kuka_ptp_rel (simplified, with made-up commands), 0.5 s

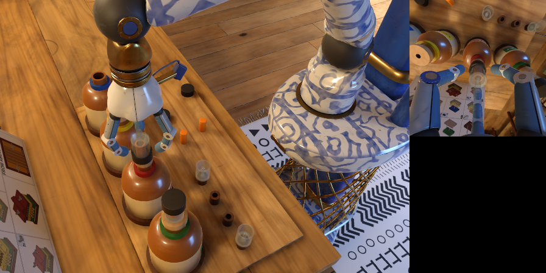R joints -22 33 -29 73 16 77 -79, 603 38 239, 0 1 -100, 31 95 1, 55, tips 0 -36 147, 31 18 147, -31 18 147. Torso joints 523. Base. Camera 718 446 744, -34 -55 -76, -88 47 5

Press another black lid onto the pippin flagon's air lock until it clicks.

PTP_REL {A1 -1.58, A2 -3.44, A3 -2.22, A4 -3.02, A5 -0.42, A6 3.44, A7 -0.23}
GRIP(55.2)
